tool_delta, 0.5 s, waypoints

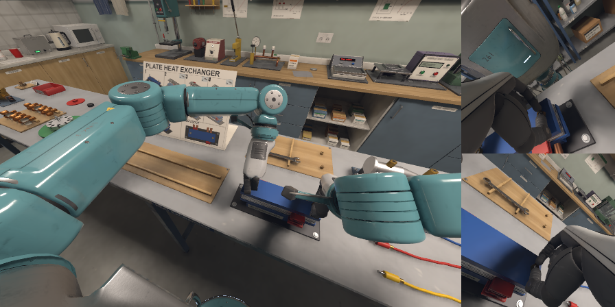R 210 360 185, 0 100 1, 56 -1 83, 2, tips 17 34 106, 18 57 108, 7 44 63. L 54 361 247, 0 100 -1, 21 1 98, 2, tips 18 -34 107, 19 -57 108, 6 -44 63. Base. Head 22 44. Camera 439, 0 69 72, 100 0 0

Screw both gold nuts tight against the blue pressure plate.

R500501501500500500498t501505497i501492496m500500500 L500501501500501546498t501493496i501507496m500500500 B500500500
